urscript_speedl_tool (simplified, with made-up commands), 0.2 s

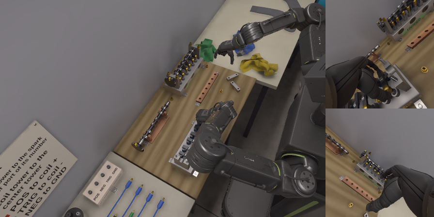R 207 838 815, 0 100 -1, -85 1 53, 49, tips 13 -3 105, 12 81 105, 6 36 62, -8 34 55, -18 32 50. L 99 993 572, 2 100 0, 85 -1 -52, 39, tips 12 -4 105, 12 -74 105, 5 -37 52, -9 -35 47, -18 -35 43. Base. Camera 1108, -8 83 55, 99 10 0

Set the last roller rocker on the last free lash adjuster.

right: speedl(in_tool([0.000, 0.000, 0.000, 0.00, 0.00, 0.00]), a=5)
right: rq_move(98)
right: set_thumb([0.000, 0.000, 0.000])
right: set_index([0.000, 0.000, 0.000])
right: set_middle([0.000, 0.000, 0.000])
right: set_ring([0.000, 0.000, 0.000])
right: set_little([0.000, 0.000, 0.000])
left: speedl(in_tool([-0.001, -0.002, 0.020, 0.00, 0.00, 0.00]), a=5)
left: rq_move(181)
left: set_thumb([0.000, 0.000, 0.000])
left: set_index([0.000, 0.000, 0.000])
left: set_middle([0.000, 0.000, 0.000])
left: set_ring([0.000, 0.000, 0.000])
left: set_little([0.000, 0.000, 0.000])
set_base([0.000, 0.000, 0.00])
